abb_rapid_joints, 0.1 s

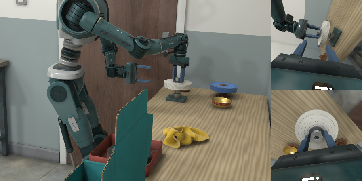R joints 61 -2 -60 57 49 -96 14, 536 17 116, 1 0 -100, -58 82 0, 49. L joints 18 35 -86 113 -74 -70 11, 379 56 120, 97 -23 0, 0 0 -100, 65. Torso joints 447. Base. Camera 345 -1911 559, -2 97 -26, 100 3 4
T_ROB_R: MoveAbsJ [61.4,-2.4,-60.3,56.7,49.0,-96.2,13.7], vmax, fine, tool0;
T_ROB_R: g_MoveTo 49.3;
T_ROB_L: MoveAbsJ [17.8,35.4,-85.7,113.4,-73.6,-69.6,10.9], vmax, fine, tool0;
T_ROB_L: g_MoveTo 64.8;
Set_torso [446.7];
Set_base [0.0,0.0,0.0];

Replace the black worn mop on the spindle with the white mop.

T_ROB_R: MoveAbsJ [63.8,-1.3,-65.0,56.5,54.0,-94.3,-12.3], vmax, fine, tool0;
T_ROB_L: MoveAbsJ [17.8,35.5,-85.7,113.6,-73.5,-69.6,10.7], vmax, fine, tool0;
Set_torso [445.7];
Set_base [0.0,-0.2,0.0];
